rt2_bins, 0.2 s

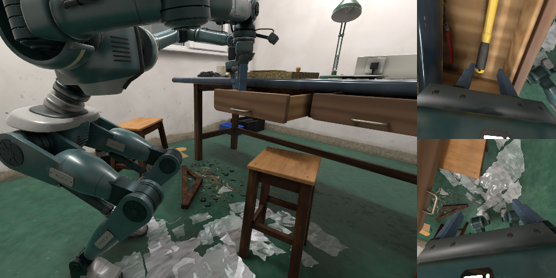R 480 5 739, 0 0 -100, 0 -100 0, 110. L 492 376 721, 16 -7 -98, -71 -70 -7, 50. Camera 439 -648 768, -9 95 -31, 100 10 1

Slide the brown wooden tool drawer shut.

0 128 128 128 128 128 128 0 131 132 111 128 128 128 140
